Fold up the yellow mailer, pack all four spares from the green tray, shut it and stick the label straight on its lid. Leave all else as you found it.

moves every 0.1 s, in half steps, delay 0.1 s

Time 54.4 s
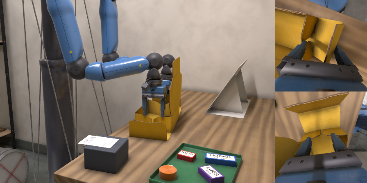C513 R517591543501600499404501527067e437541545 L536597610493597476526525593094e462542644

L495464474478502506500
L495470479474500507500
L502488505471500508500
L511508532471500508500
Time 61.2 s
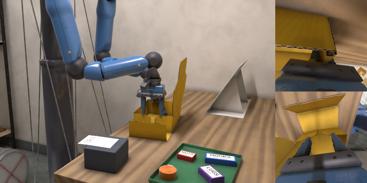C513 R516590543500600500404500527068e437541545 L536607602543590494529493595016e450541654

R503474497498506493526
R503448493496514488500
R503458486497522490500
R503482482500530494500
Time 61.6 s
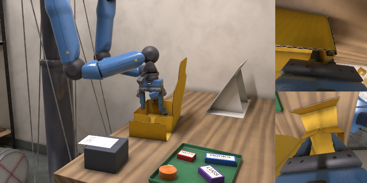C513 R515583542506600498406507534068e435541545 L536607602543590494529492595016e450541654

R501496481503536497500
R503500482503536499500
R503500482503536499500
R501500481503536499500
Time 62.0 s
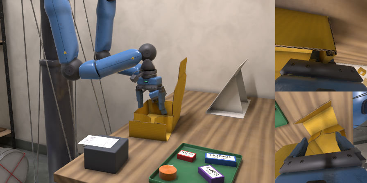C513 R514581538509600498421508561094e432541544 L536607602543590494529492595016e450541654

R501500481503536499500
R501500481503536499500
R502500479503536499500
R501500481503536499500
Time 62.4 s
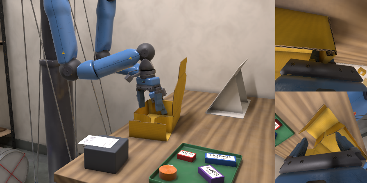C513 R513581533510599498441508580094e431542544 L536607602543590494529492595016e450541654

R501502481504534501500
R501504481506534502500
R501504481508536501500
R501504481510536502500
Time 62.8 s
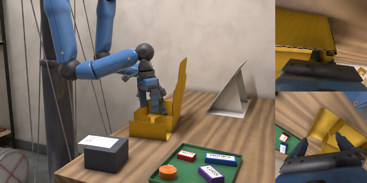C513 R511581529510600499466504594094e430542543 L536607602543590494529492595016e450541654

R501504481509534504500
R501504481509534504500
R501506481509534504500
R502506479509534504500
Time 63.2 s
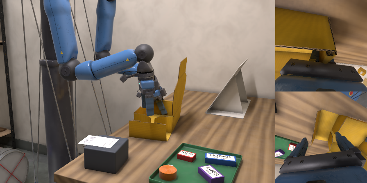C513 R510581525508600504489497599094e431542542 L536607602543590494529492595016e450541654

R502504479510534502500
R501504481510534502500
R502510484509534504500
R504520484509530506500
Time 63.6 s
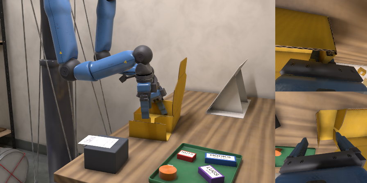C513 R509582521509599510519489598094e431541541 L536607602543590494529492595016e450541654

R505548493507518505500
R507578503502508505500
R510594513502502507500
R513590522502500507500
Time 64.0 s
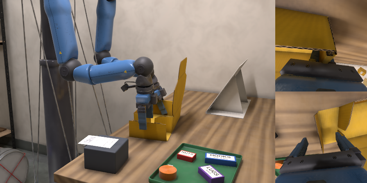C513 R509597521505599513528486595094e432541541 L536607602543590494529492595017e450541654

R519570544
R524546559
R518522548
R511508528
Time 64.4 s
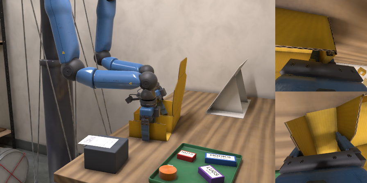C513 R512608531504599513528487595094e434541542 L536607602543590494529492595017e450541654

R510502517
R509500514
R509494510504498500500
R509486510507498498500
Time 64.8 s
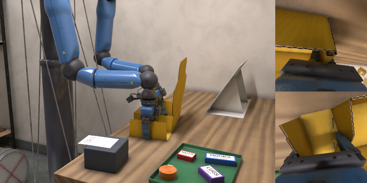C513 R513607533504599513528487595094e433541542 L536607602543590494530492595016e450541654

R510478513509500499500
R510474513512500498500
R509470514514498497500
R510466517517498496500
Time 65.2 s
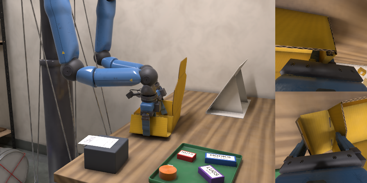C513 R513602534505598517528482594094e433541542 L536607602543590494529492595016e450541654

R512466520519500495500
R513466522519500495500
R512466524522498494500
R512472520526498493500
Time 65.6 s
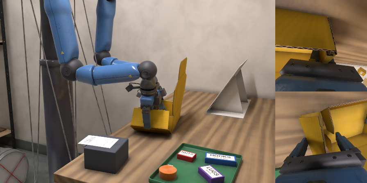C513 R514592537509595530526468591094e433541541 L536607602543590494529492595017e450541654

R505490493528500494500
R496510466529500492500
R492528454529500492500
R495540459524500492500
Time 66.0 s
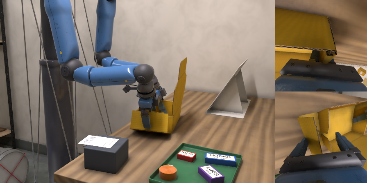C513 R512593532515586550524448582094e433541538 L536607602543590494529492595017e450541654

R502538484514500497500
R509526510
R510516517
R508510512
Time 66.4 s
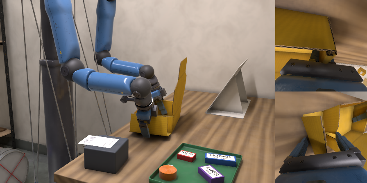C513 R512599531516582555523443579094e434541537 L536607602543590494529492595017e450541654

hold
R504508500
hold
R504506500
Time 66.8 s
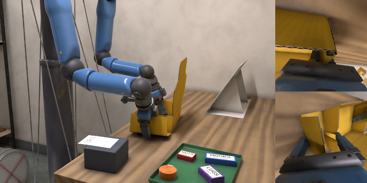C513 R513599532516582555523442578094e434541537 L536607602543590494529492595017e450541654

R506506502
R508504512
R511498521
R511484521
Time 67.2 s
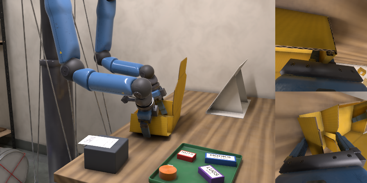C513 R513599534516582555523443579094e434541538 L536607602543590494529492595017e450541654

R511468521
R513464522
R513464527
R516468530
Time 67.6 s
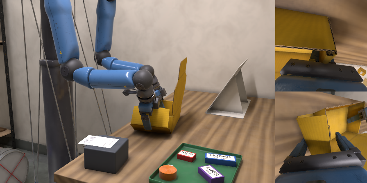C513 R514591539516582554523443579094e433541539 L536607602542590494529492595017e450541654

R517472534
R518478537
R518484537
R517492534
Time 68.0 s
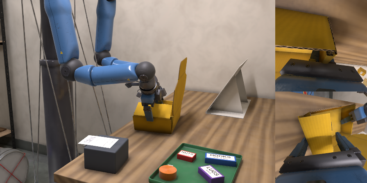C513 R516586546516582554523443579094e433541540 L536607602542590494529492595017e450541654

R516498530502500501462
R511504515
R505510498
R502514490
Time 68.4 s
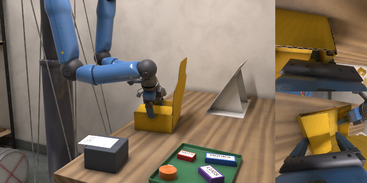C513 R518585550516582555523443579094e433541541 L536607602542590494529492595017e450541654

R503514488500500500500
R504512489
R504512491498500499500
R507516498485502500500
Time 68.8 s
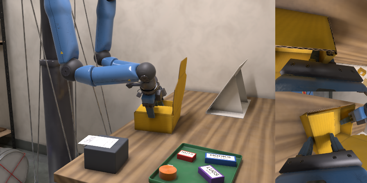C513 R517588547517582554523443579056e432541541 L536607602542590495529492595017e450541654

R507522503470506501500
R507524505464506499500
R506528502464506499494
R506528500464506499500
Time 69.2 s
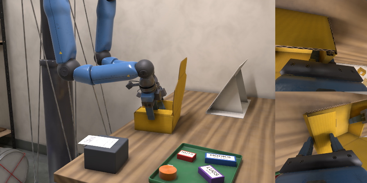C513 R517592548519593531526465590056e428542544 L536607602542590495529492595017e450541654

R507528498463504496488
R505528498464502494500
R506526496464502492478
R507530494470502488500
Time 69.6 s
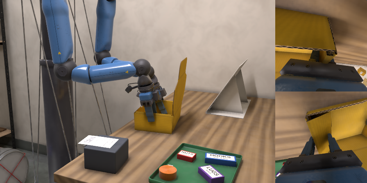C513 R517597546524597501528492596032e424542545 L536607602542590495529492595017e450541654

R510534495477502482490
R514538491484502476490 L507536509505496493500
R520538488491500475490
R517536490497500486490
